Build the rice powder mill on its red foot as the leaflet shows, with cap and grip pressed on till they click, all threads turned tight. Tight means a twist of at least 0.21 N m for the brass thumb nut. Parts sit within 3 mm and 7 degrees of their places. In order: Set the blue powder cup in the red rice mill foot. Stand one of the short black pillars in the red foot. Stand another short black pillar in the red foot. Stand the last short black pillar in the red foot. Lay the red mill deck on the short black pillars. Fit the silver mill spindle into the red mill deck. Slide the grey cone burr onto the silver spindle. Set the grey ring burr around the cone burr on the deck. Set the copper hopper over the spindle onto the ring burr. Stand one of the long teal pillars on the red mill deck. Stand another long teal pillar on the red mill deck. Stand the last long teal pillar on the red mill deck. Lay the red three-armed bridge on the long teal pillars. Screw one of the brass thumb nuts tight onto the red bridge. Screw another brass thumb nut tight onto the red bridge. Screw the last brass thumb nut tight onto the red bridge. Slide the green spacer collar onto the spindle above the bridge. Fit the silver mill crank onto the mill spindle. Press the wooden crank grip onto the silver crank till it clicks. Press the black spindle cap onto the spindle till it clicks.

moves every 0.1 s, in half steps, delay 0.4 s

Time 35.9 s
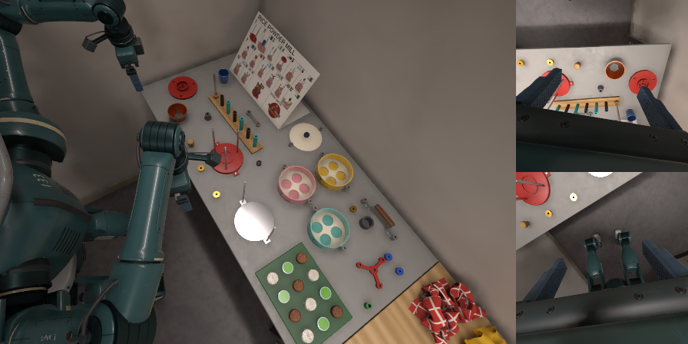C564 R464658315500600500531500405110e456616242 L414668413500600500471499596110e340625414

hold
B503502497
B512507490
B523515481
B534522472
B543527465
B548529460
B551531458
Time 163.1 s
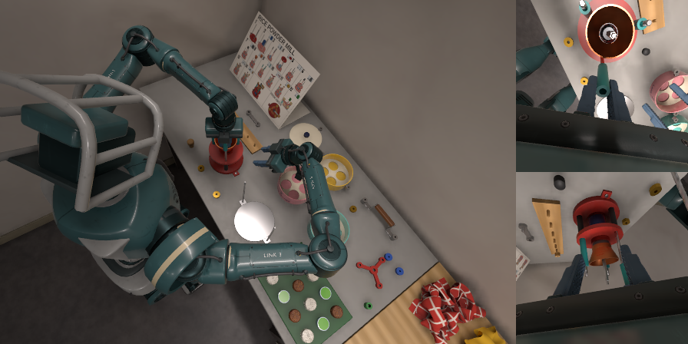C564 R516710368438571532455501411052e550658276 L485698372500600507600500504016e426641415

hold
L500520502
L500544502e504514501
L500562500e507524503
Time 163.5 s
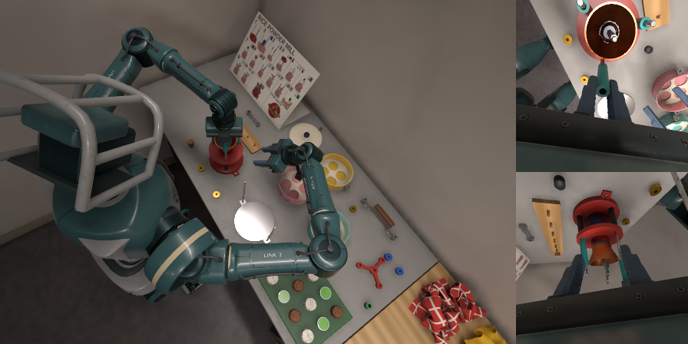C564 R516710367438571532455501411052e550658276 L485700373500600501600500504016e424643417

L500566500500500500500e509530503
L500560500e507530503
L500548500e506524501
L500532500
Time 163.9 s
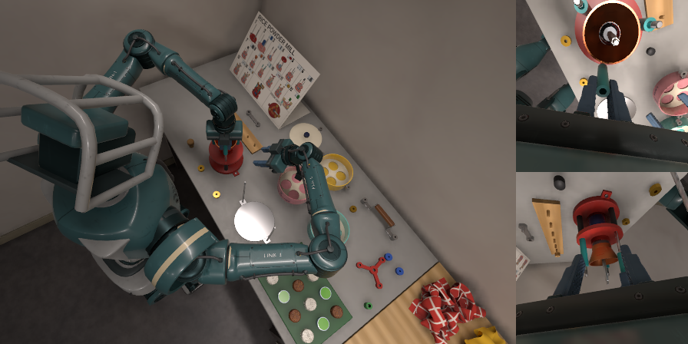C564 R516710368438571532455501411052e550658276 L485708373500600501600500504016e425646417

L500518498
L500508500
hold
hold
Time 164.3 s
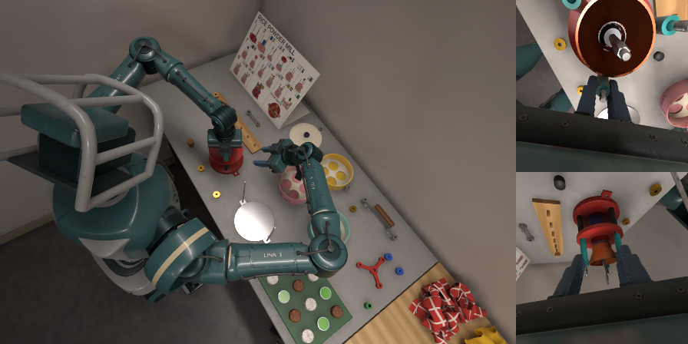C564 R516710368438571532455501411052e550658276 L485718373500600501600500504016e426652417

L500502500500500500510
L500502500500500500509
L500500500
hold
L500484500
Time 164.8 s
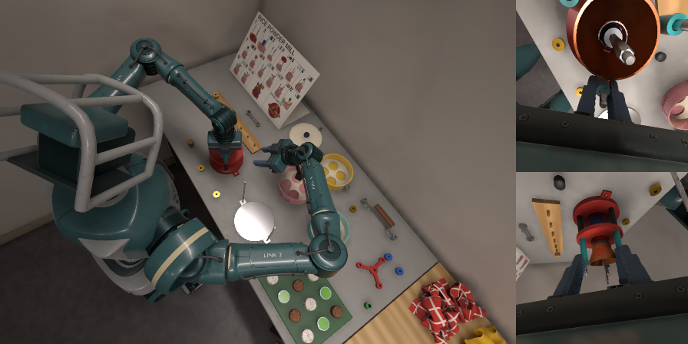C564 R516710367438571532455501411052e550658276 L485719373500600501600500504017e426652417

L500460500
L500436500
L500420500
L494424503e487458496
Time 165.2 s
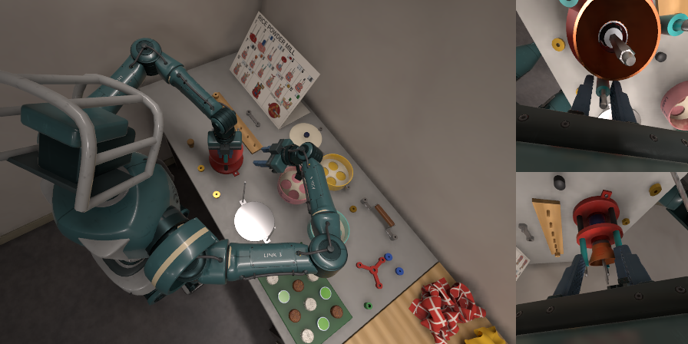C564 R516710368438571532455501411052e550658276 L485719373500600501600500504025e426652417

L485444506
L462474514
L433502525
L412518534
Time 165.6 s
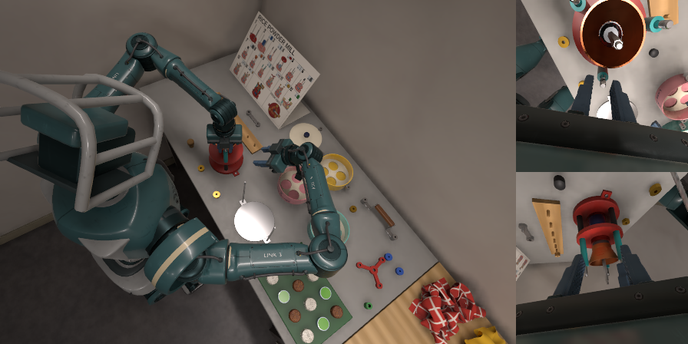C564 R516710368438571532455501411052e550658276 L485705373500600501600500504025e424644417

L403524538e402516534
L399526539e393514527
L397526539e389518518
L399526539e384524511
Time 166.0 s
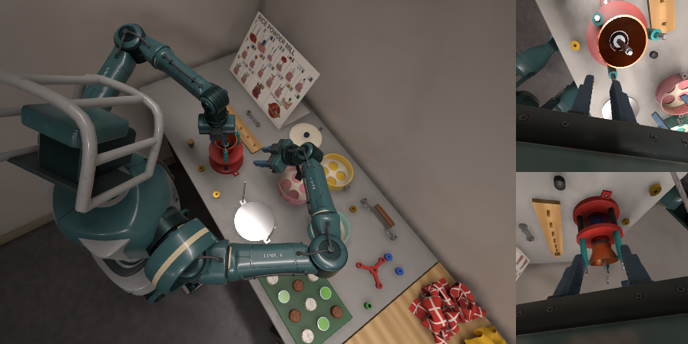C564 R516710367438571532455501411052e550658276 L474701377500600501600500504025e411644422

L401526538e381528501
L414522532e394524493
L437516524
L462510514
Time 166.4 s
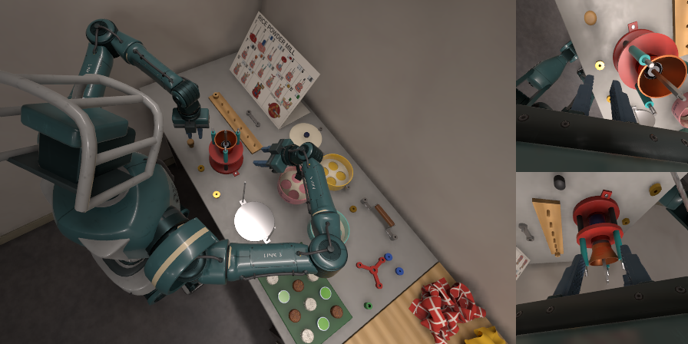C564 R516710368438571532455501411052e550658276 L453707385501600501600499504025e387648427

hold
hold
hold
hold
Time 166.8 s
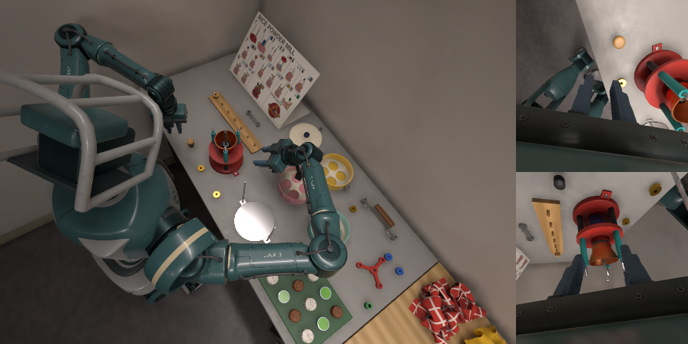C564 R516710367438571532455501411052e550658276 L436711391500600501600499504025e369653425

hold
B499496506
B497489515
L500498500 B494481525
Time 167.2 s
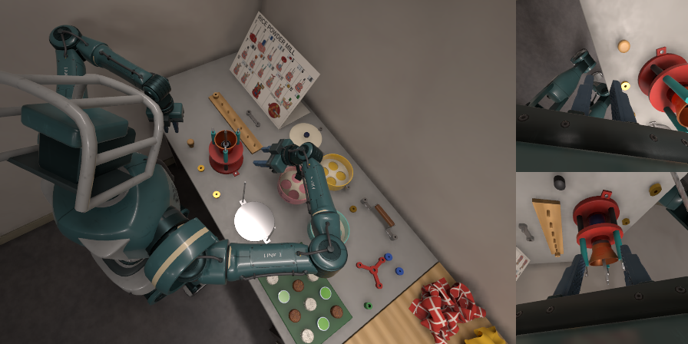C564 R516710367438571532455501411052e550658276 L435711392500600501600500504025e369653425

B492475534
B491470540
B491467544
B490467545
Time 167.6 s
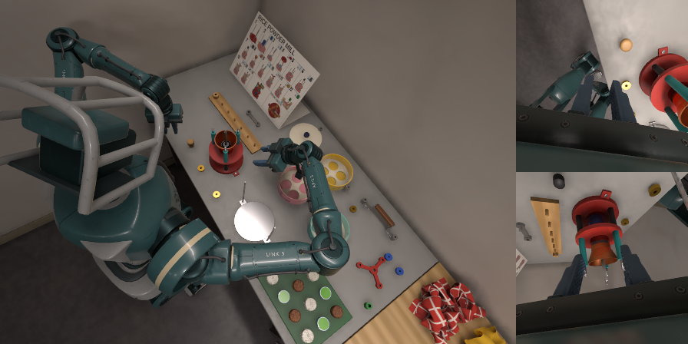C564 R516710368436571529459501409052e553658278 L434711389500600501600500508025e366653419

B491468543
B492472538
B493477531
B495484522
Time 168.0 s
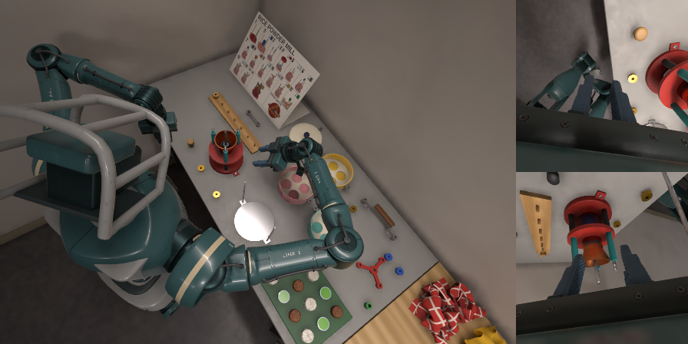C564 R514710367433571521471501404052e563658283 L431711377500600501598500521025e359653399

B498492512
hold
hold
hold
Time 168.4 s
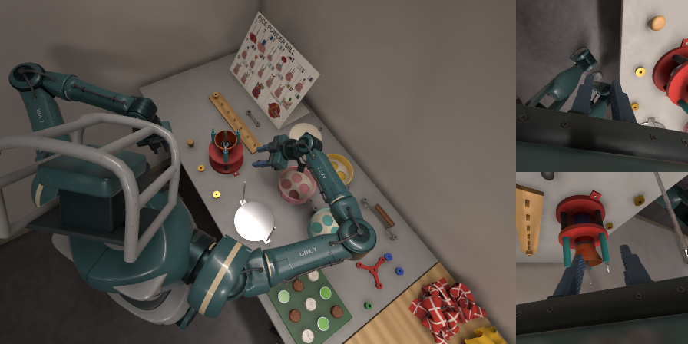C564 R514710366431571515480501402052e570658287 L429711369500600501595500530025e356653383

hold
hold
hold
R523498482499500496474
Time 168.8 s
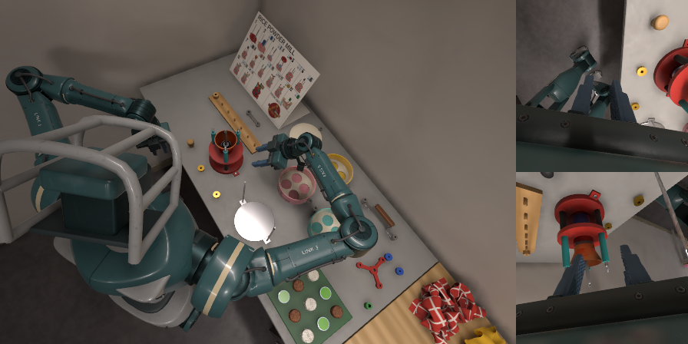C564 R513710367431571514480501402052e570658288 L429711369500600501595500531025e355653383

R549498462499502492500
R570508444496504486500
R579520435495502485500
R584528432495502483500
R586530429495502483500e506498434
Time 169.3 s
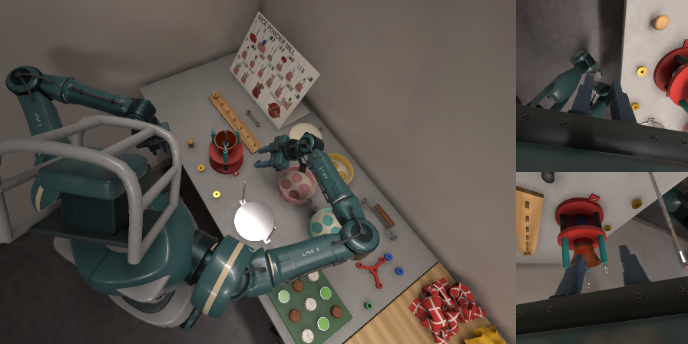C564 R518709363434573514480501402040e572658283 L429711369500600501595500531025e355653383

R586528429493502483500
R586526431493502483500
R586528431495502481500
R586528431495502481500
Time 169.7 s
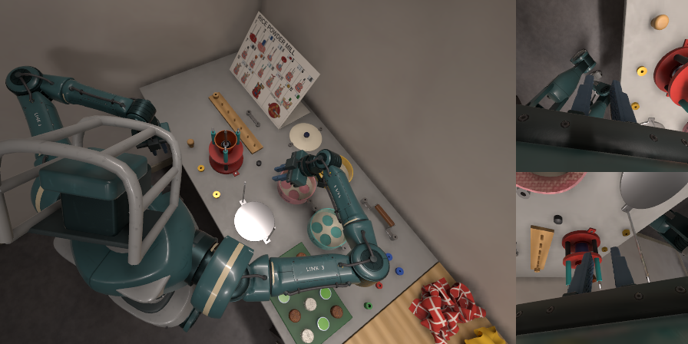C564 R536715348444582513478500402026e574658268 L429711369500600501595500531025e355653382

R586526429495502481500
R586526429495502483500
R586528429495502483500
R586528431495502481500
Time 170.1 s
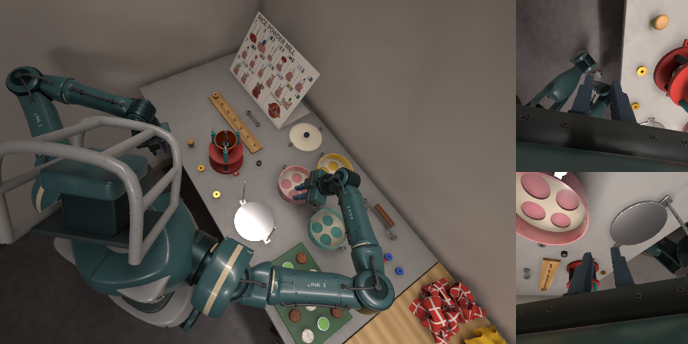C564 R554720333455589511476499403026e573660254 L429711369500600501595500531025e355653382

R588526431495502481500
R588526431495502483500
R586528429493502483500
R586526429493502481500
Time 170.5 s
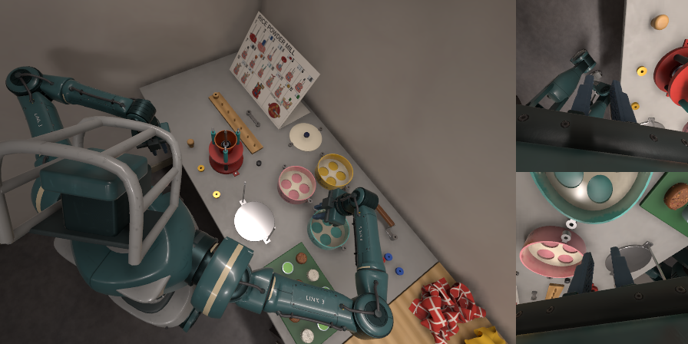C564 R573726318468594508474499403026e571662242 L429711369500600501595500531025e355653382

R588526431495502481500
R588526431495502481500
R586526431495502481500
R584526432495502483500
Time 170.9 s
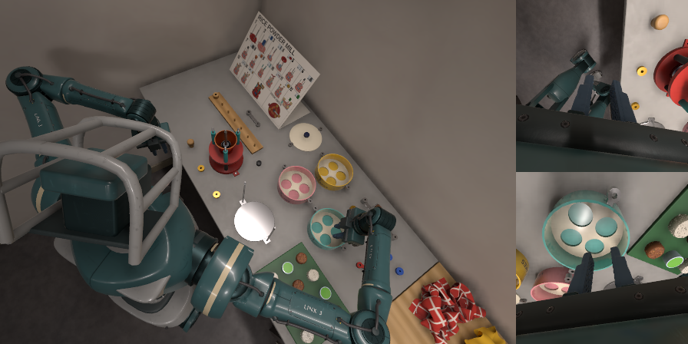C564 R591731302480598504473498404026e569664235 L429711369500600501595500531025e355653382

R579528437495502483500
R568534444495502485500
R543538465498502490500
R520540485
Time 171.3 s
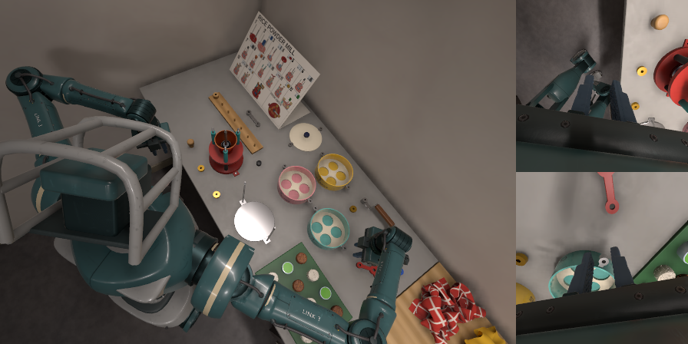C564 R610737287493600500471498404026e567664231 L429711369500600501595500531025e355653382

R506526497500500498500
hold
R500500500
hold
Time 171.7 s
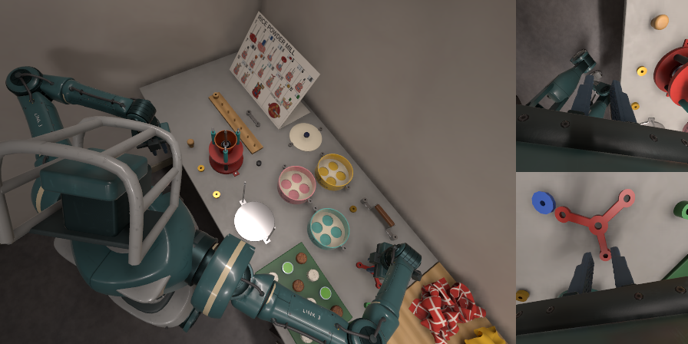C564 R620745279500600499470499405026e567665232 L429711369500600501595500531025e355653382

R500502500
R500516500
R500532498
R500536498498502500500
R500532500
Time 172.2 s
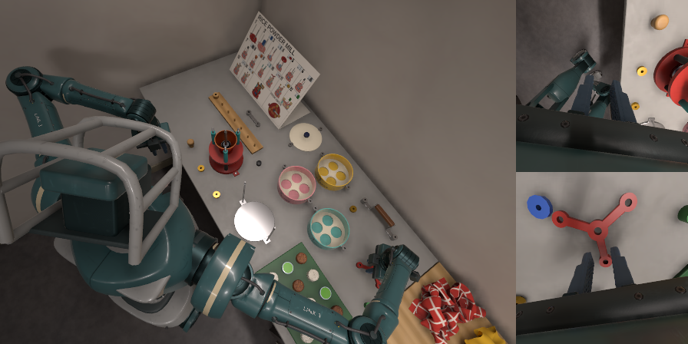C564 R620746279501600499470499405026e568665233 L429711369500600501595500531025e355653382

R500518500
R500506498
hold
R500500500500500500474
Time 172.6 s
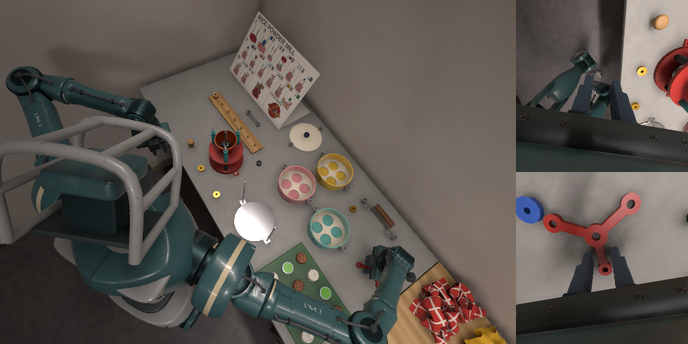C564 R620753278500600498469498405026e569666235 L429711369500600501595500531025e355653382

hold
hold
hold
hold
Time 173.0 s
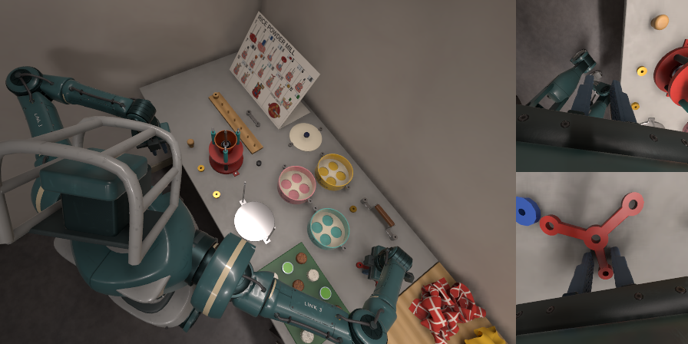C564 R620753278500600498469498405024e569666236 L429711369500600501595500531025e355653382

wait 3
R500476500
R498448502
R491424508
R477414518
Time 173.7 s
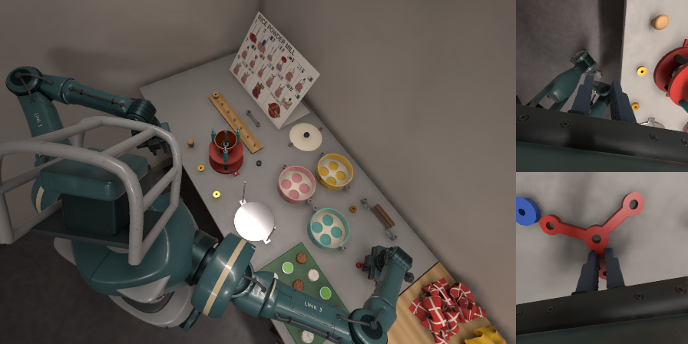C564 R620753278500600498469498405011e569666236 L429711369500600501595500531025e355653382

R453426536
R434448553500502500500
R423466563
R417472566500502502500
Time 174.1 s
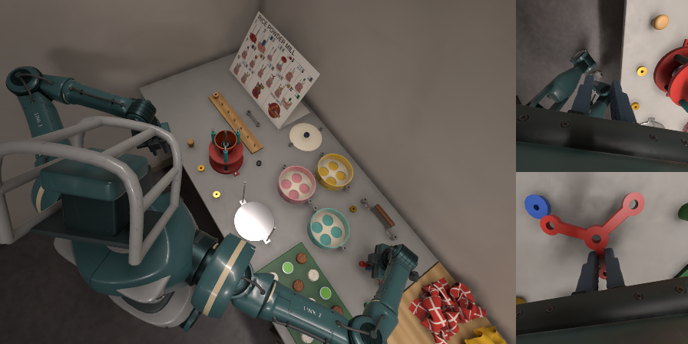C564 R619742279501600498469498405011e566664230 L429711369500600501595500531025e355653382

R417474564500504502500
R417474564
R417474564500502500500
R415474564500502500500
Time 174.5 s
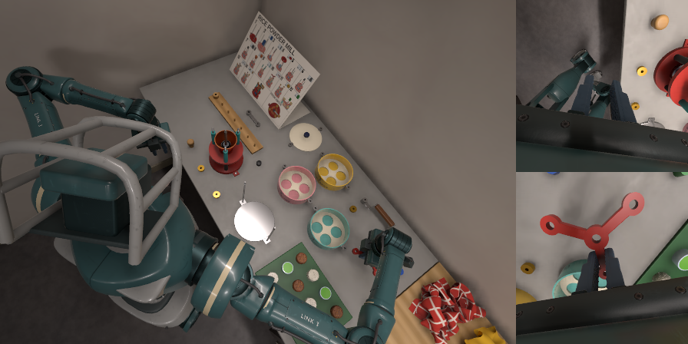C564 R605731291501600498468499405011e566664229 L429711369500600501595500531025e356653382

R417474564500504502500
R417474566
R417472566e518486560 Le502500500
R417472564500502500500e517482566
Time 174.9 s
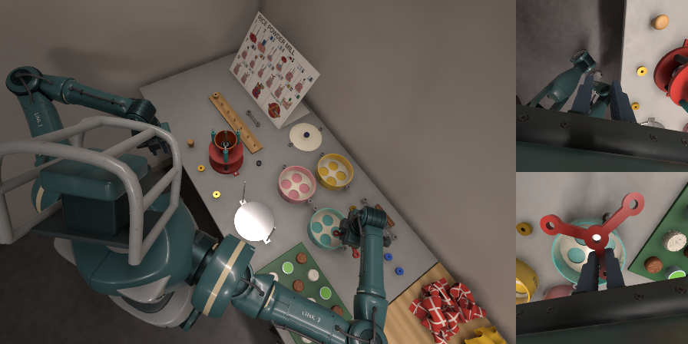C564 R587725305502600498466499406011e569664235 L429711369500600501595500531025e356653382

R419472564500504500500e514482573
R417474564500504500500
R417474564
R417474564500502502500
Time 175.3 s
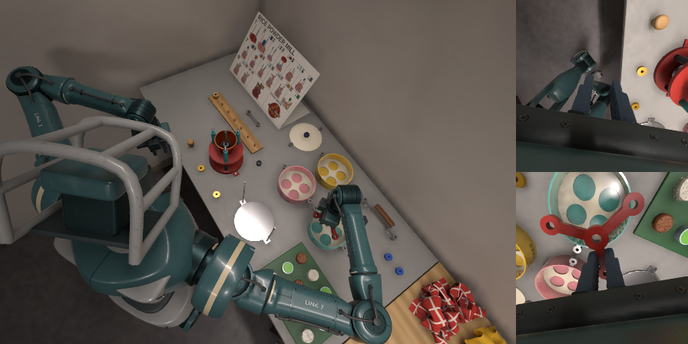C564 R569720320501600499464499407011e572661248 L429711369500600501595500531025e356653383

R419474564500504502500
R419472566
R417472566502502500500e481476596
R417474564502502500500e475472593
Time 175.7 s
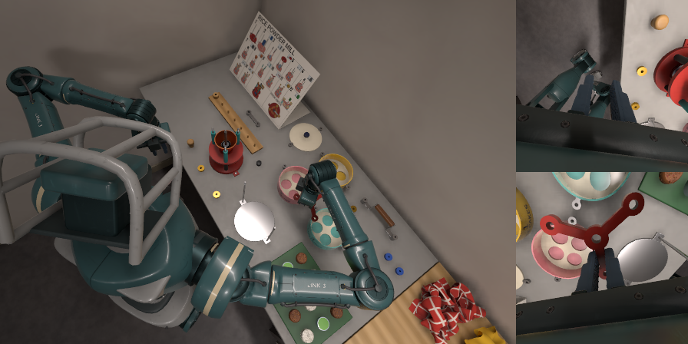C564 R552714334501600499462500408011e574658266 L429711369500600501595500531025e356653382

R417474564500504500500
R419474564
R419472564500502500500
R419472564502502500500
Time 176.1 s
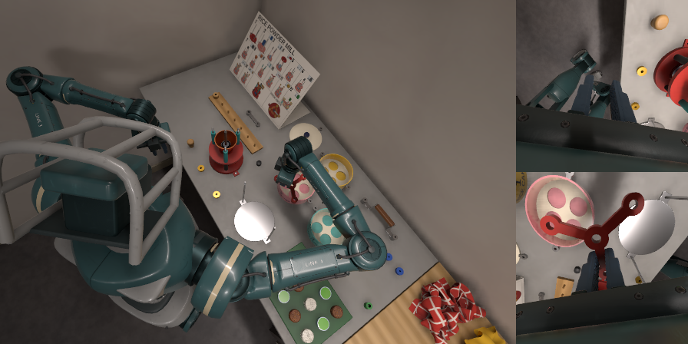C564 R534709348501600500460500408011e570653286 L429711369500600501595500531025e356653382

R417474566502504500500
R417474566
R419472564500502500500
R419472564502502500500e422476567
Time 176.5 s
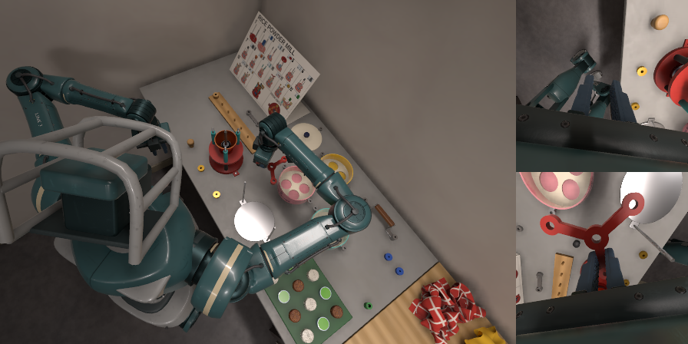C564 R516703362501600499458499409011e560650306 L429711369500600501595500531025e356653382

R417474566502504500500
R419476564
R430484556
R445496545502502500500
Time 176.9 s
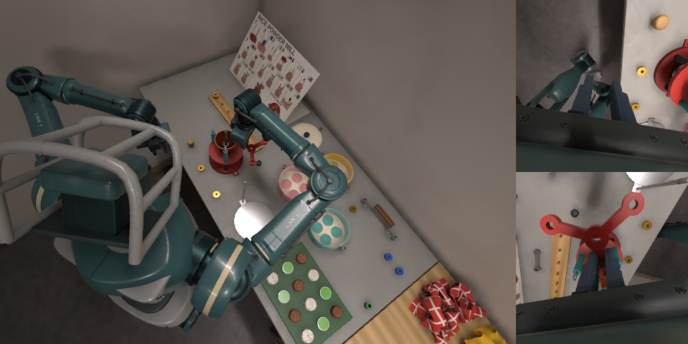C564 R498697376500600499456499410011e545646322 L429711369500600501595500531025e356653382

R466514528
R486528512
R497522505
R500508500
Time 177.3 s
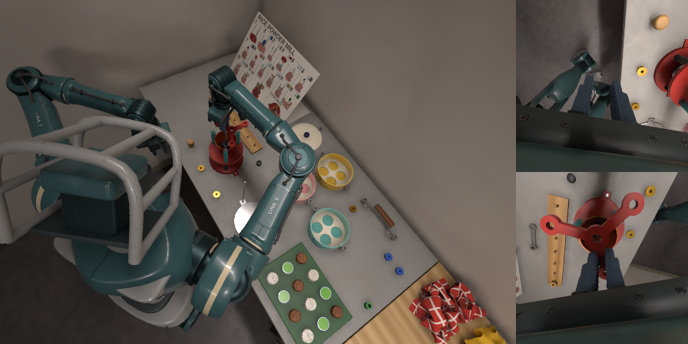C564 R482693389500600499454499411011e528644332 L429711369500600501595500531025e356653382

hold
hold
R504502499498500500500
R504506499
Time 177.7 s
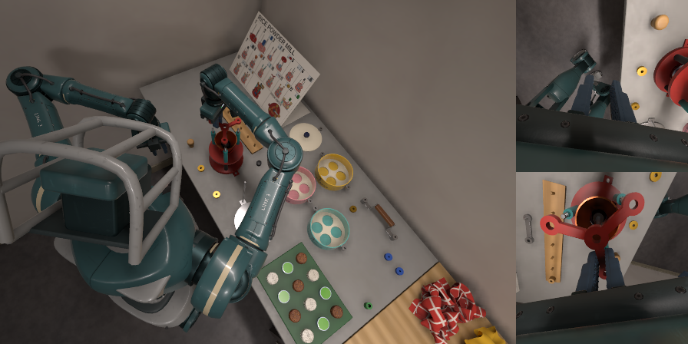C564 R479697392500600500454500411011e526646334 L429711369500600501595500531025e356653382

R504510499
R502514500
R500518500
R500520500
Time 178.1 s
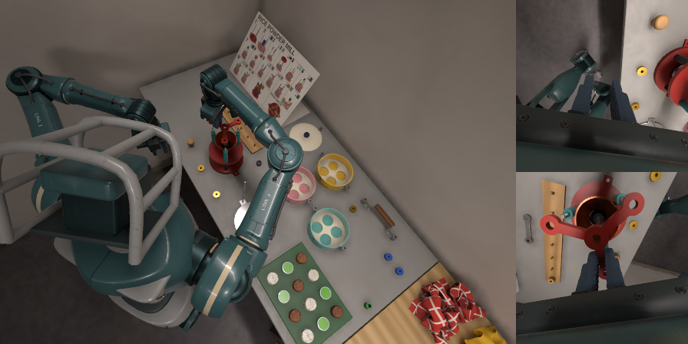C564 R479698391500600499454499411011e526647334 L429711369500600501595500531025e355653382

R500522500
R500524498
R500524498
R500522500
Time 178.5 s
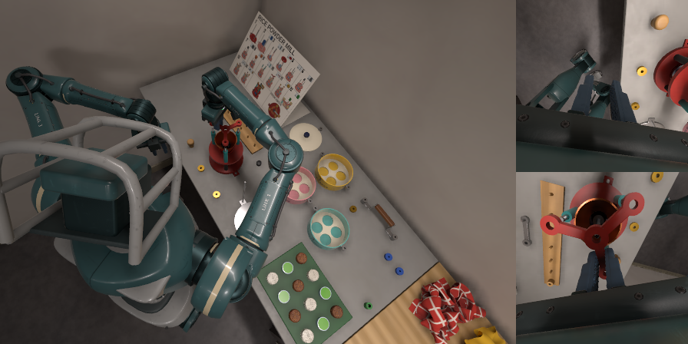C564 R480701391500600499454499411011e527648334 L429711369500600501595500531025e355653382

R500522500
R500522500
R500520500
R500516500
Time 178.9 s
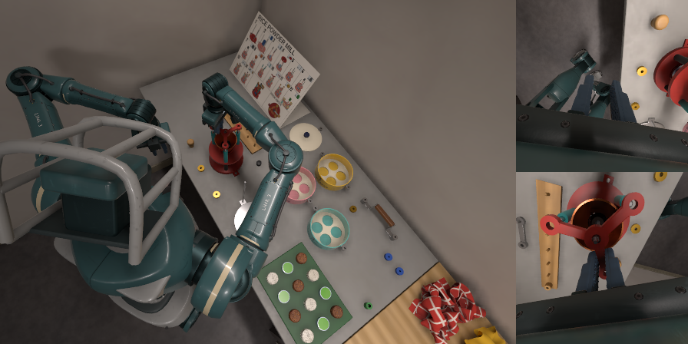C564 R480706391500600499454499411011e527651334 L429711369500600501595500531025e355653382

R500510500
hold
hold
hold
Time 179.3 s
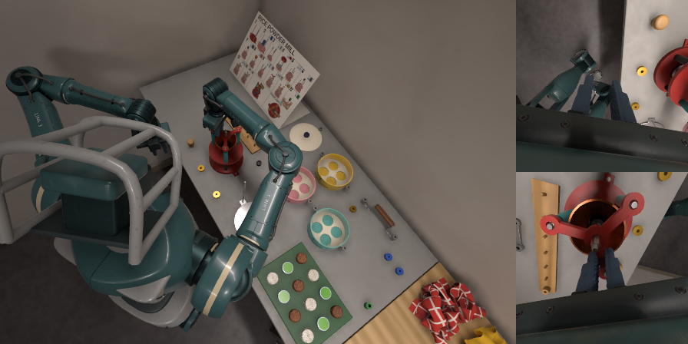C564 R480711391500600499454499411011e527653334 L429711369500600501595500531025e355653382

R498506500
R498510500
R498508500
hold
R500500500
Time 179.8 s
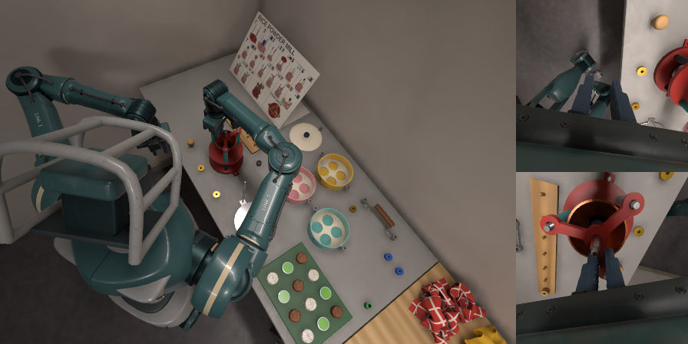C564 R480712391500600499454499411011e527654334 L429711369500600501595500531025e355653382

hold
R500502500500500500511
hold
hold
hold
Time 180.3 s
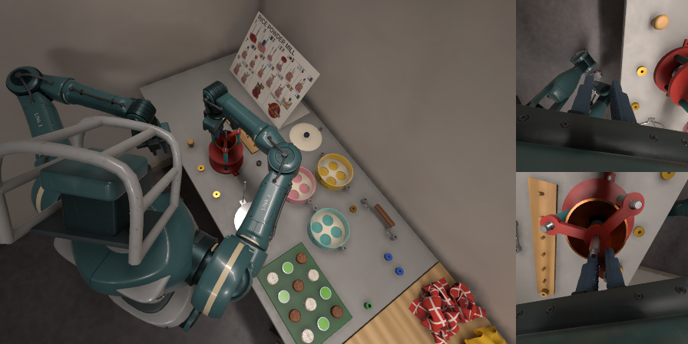C564 R479713391500600499454499411011e527654335 L429711369500600501595500531025e355653382

R500494500
R500474500
R500450500
R501426492500504500500
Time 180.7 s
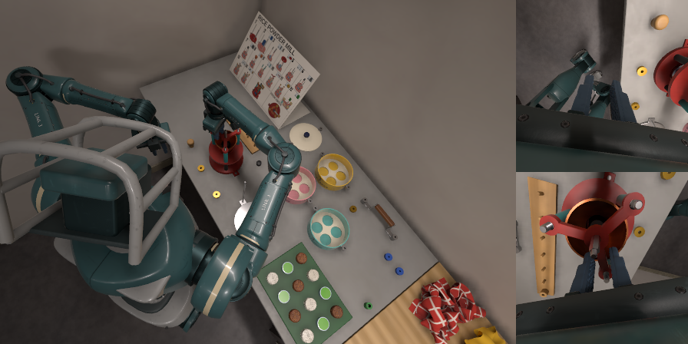C564 R479714391500600499454499411022e527654335 L429711369500600501595500531025e355653382

R500412478500510500525
R498426452498522500500
R499452429498536500500
R500488411500544500500
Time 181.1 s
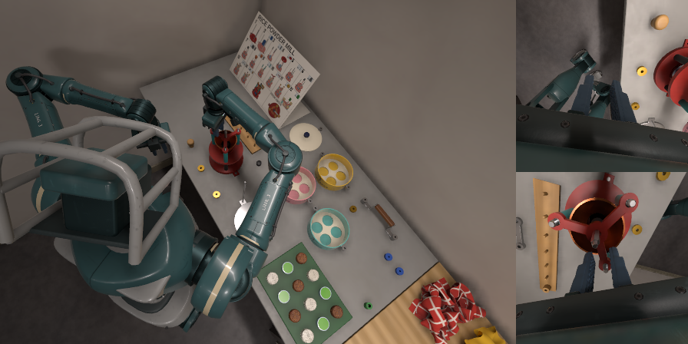C564 R479704391500600499453499412022e527650334 L429711369500600501595500531025e355653382

R500516401500550500500
R500536399498550500500
R499546403498548500500e542498469
R498560411498544500500
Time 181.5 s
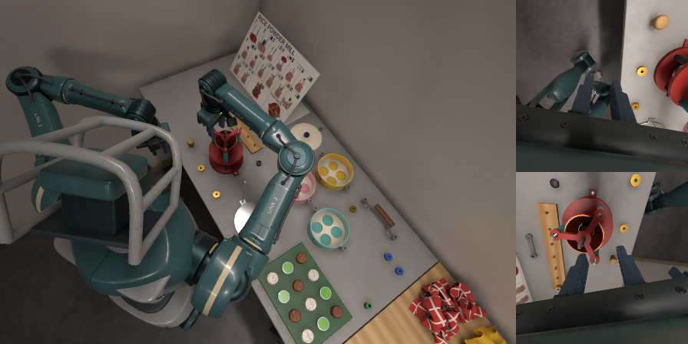C564 R479693377500600500434500425047e535642328 L429711369500600501595500531025e355653382

R499572421498538500500
R500586437498530500500
R499594456500522500500
R498602474500514500500
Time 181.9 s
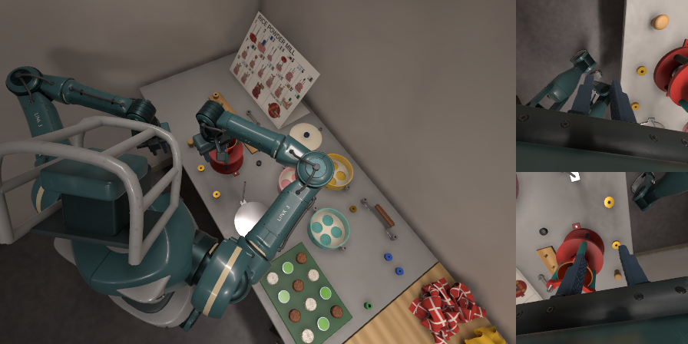C564 R478702357500600500412500452047e544642321 L429711369500600501595500531025e355653382

R500604486
R499604494500502500500
R500596500
R500576500
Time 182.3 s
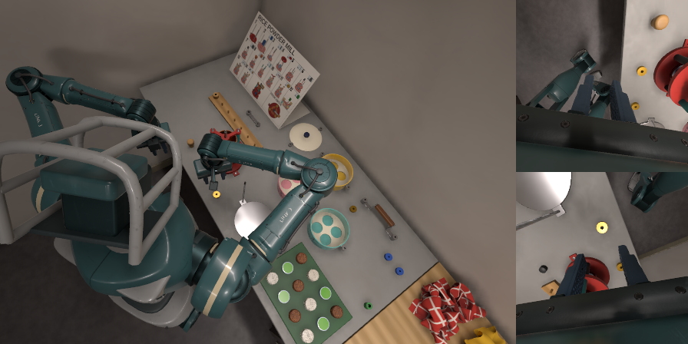C564 R478722347500600501405500468047e547651322 L429711369500600501595500531025e355653382

R500550500
R500526500
hold
hold
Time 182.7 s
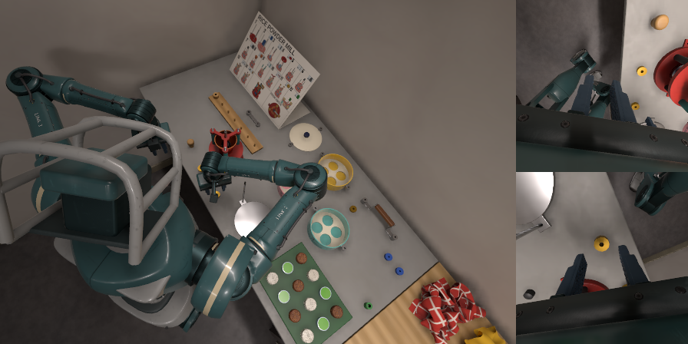C564 R478742346500600500405500469047e545663324 L429711369500600501595500531025e355653382

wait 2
R502514502
R503530504e496512503
R500536502e493516505
R500530502500500502500e498516500
